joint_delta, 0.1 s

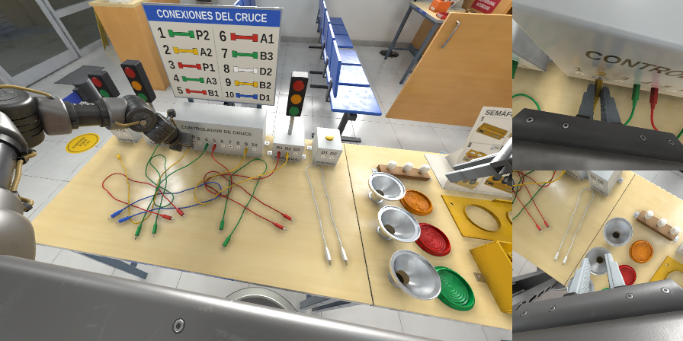R joints 143 71 -124 127 -68 18 -76, 440 -374 298, 30 30 -91, 71 -71 0, 26. L joints 91 49 -115 91 -39 -20 -54, 655 382 60, 54 -2 -84, -2 -100 0, 12. Torso joints 728. Base. Camera 123 12 618, 62 10 -78, 16 -99 0

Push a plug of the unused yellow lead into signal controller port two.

R496497499496503500498500 L495488503473508508492488 B500500500
